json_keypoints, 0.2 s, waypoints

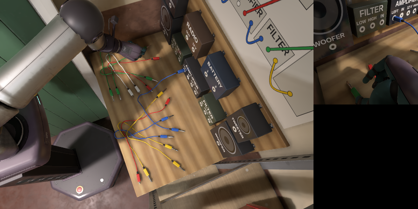R 575 304 52, 50 41 -76, 63 -78 0, 16, tips 15 25 125, 15 68 126, 6 43 74, -10 41 66, -22 39 60. Base. Camera 404 -233 892, 15 27 -95, 92 -38 4
{"arm": {"points": [515.4, 255.2, 143.8, 564.0, 317.9, 52.0, 586.7, 290.1, 52.0], "thumb": [14.8, 24.9, 124.6], "index": [15.2, 68.2, 125.9], "middle": [6.4, 43.3, 73.9], "ring": [-10.1, 40.5, 65.7], "little": [-21.5, 38.7, 59.7]}, "base": [0.0, 0.0, 0.000]}

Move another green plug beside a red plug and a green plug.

{"arm": {"points": [528.5, 266.2, 122.8, 576.9, 329.0, 30.9, 599.8, 300.9, 30.9], "thumb": [14.6, 24.6, 124.6], "index": [15.1, 68.5, 125.9], "middle": [6.3, 42.9, 73.5], "ring": [-10.1, 40.6, 65.2], "little": [-21.3, 38.7, 59.8]}}
